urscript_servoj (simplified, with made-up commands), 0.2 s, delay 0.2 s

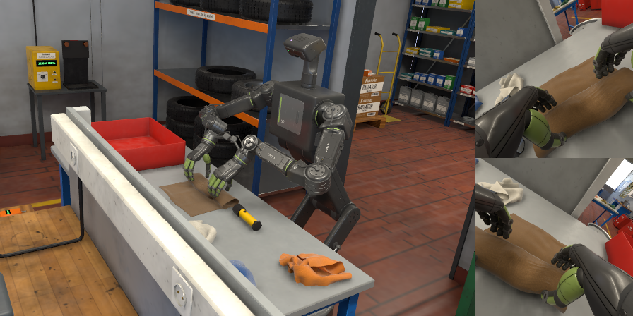R joints 55 38 -69 115 34 -76 71, 479 -77 896, -1 18 -98, 100 6 1, 57, tips 15 11 125, 21 82 125, 4 83 126, -13 83 122, -28 85 109. L joints 56 36 -71 118 30 -83 80, 467 71 896, 1 -18 -98, -100 -5 0, 57, tips 15 -11 124, 21 -82 125, 4 -82 125, -13 -83 122, -27 -85 109. Torso joints 431. Base. Camera 1341 1493 1670, -52 -78 -36, -85 53 8
right: servoj([0.9651, 0.6619, -1.2041, 2.0148, 0.5868, -1.3336, 1.2477])
right: rq_move(103)
right: set_thumb([0.015, 0.011, 0.125])
right: set_index([0.021, 0.082, 0.125])
right: set_middle([0.004, 0.083, 0.126])
right: set_ring([-0.013, 0.083, 0.122])
right: set_little([-0.028, 0.085, 0.109])
left: servoj([0.9704, 0.6263, -1.2348, 2.0557, 0.5292, -1.4465, 1.3980])
left: rq_move(104)
left: set_thumb([0.015, -0.011, 0.124])
left: set_index([0.021, -0.082, 0.125])
left: set_middle([0.004, -0.082, 0.125])
left: set_ring([-0.013, -0.083, 0.122])
left: set_little([-0.027, -0.085, 0.109])
set_torso([0.431])
set_base([0.000, 0.000, 0.0000])

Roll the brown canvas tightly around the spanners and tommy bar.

right: servoj([1.0286, 0.6450, -1.1756, 1.9932, 0.6588, -1.3695, 1.2185])
right: rq_move(122)
right: set_thumb([0.015, 0.018, 0.125])
right: set_index([0.021, 0.078, 0.125])
right: set_middle([0.004, 0.081, 0.126])
right: set_ring([-0.013, 0.077, 0.122])
right: set_little([-0.027, 0.079, 0.109])
left: servoj([1.0282, 0.6136, -1.1942, 2.0366, 0.6050, -1.4809, 1.3615])
left: rq_move(111)
left: set_thumb([0.015, -0.012, 0.124])
left: set_index([0.021, -0.081, 0.125])
left: set_middle([0.004, -0.081, 0.125])
left: set_ring([-0.013, -0.082, 0.122])
left: set_little([-0.027, -0.083, 0.109])
set_base([0.000, 0.000, -0.0001])
